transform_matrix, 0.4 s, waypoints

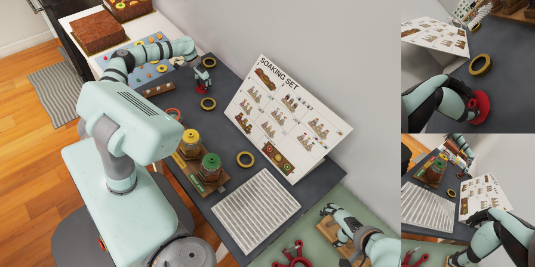R 442 -370 1053, 0 0 -100, 51 86 0, 67, tips 13 0 104, 20 79 106, 6 79 106. L 577 375 861, 0 0 -100, -36 93 0, 18, tips 13 -24 105, 20 -54 106, 5 -54 106. Base. Camera 65 -275 1745, 33 42 -84, 81 -59 2
right matrix: -0.858 0.514 0.001 0.442 0.514 0.858 -0.004 -0.370 -0.003 -0.003 -1.000 1.053; gripper: 0.067; thumb: 0.013 0.000 0.104; index: 0.020 0.079 0.106; middle: 0.006 0.079 0.106
left matrix: -0.932 -0.363 -0.004 0.577 -0.363 0.932 -0.002 0.375 0.004 0.000 -1.000 0.861; gripper: 0.018; thumb: 0.013 -0.024 0.105; index: 0.020 -0.054 0.106; middle: 0.005 -0.054 0.106
base: 0.000 0.000 0.000

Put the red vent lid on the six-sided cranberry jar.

right middle: 0.006 0.080 0.105
left matrix: -0.932 -0.363 -0.004 0.577 -0.363 0.932 -0.002 0.376 0.004 0.000 -1.000 0.861; gripper: 0.000; thumb: 0.013 -0.031 0.103; index: 0.020 -0.048 0.105; middle: 0.005 -0.048 0.104
